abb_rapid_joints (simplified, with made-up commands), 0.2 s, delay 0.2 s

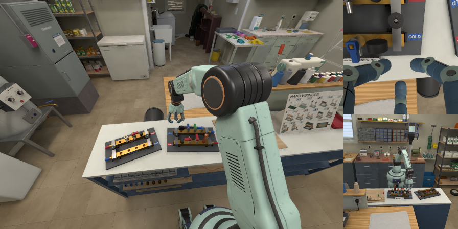R joints -13 33 87 -2 52 -40, 532 126 142, 1 1 -100, 59 81 1, 32, tips 0 -24 147, 21 12 147, -21 12 147. Torso joints 285. Base. Head -6 47. Camera 51 201 715, 68 -7 -73, -11 -99 0
MoveAbsJ [-13.0,32.9,87.4,-1.5,52.2,-40.0], v10, fine, tool0;
g_MoveTo 32.1;
Set_thumb [0.0,-23.9,146.6];
Set_index [21.0,11.8,147.0];
Set_middle [-21.0,12.0,146.9];
Set_torso [284.5];
Set_base [0.0,0.0,0.0];
Set_head [-6.1,47.0];

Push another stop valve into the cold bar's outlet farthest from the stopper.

MoveAbsJ [-6.9,32.4,87.6,-1.1,52.4,-47.7], v150, fine, tool0;
g_MoveTo 31.9;
Set_index [21.2,11.9,146.5];
Set_middle [-20.9,12.2,147.0];
Set_base [0.0,0.1,0.0];
Set_head [-6.2,47.0];
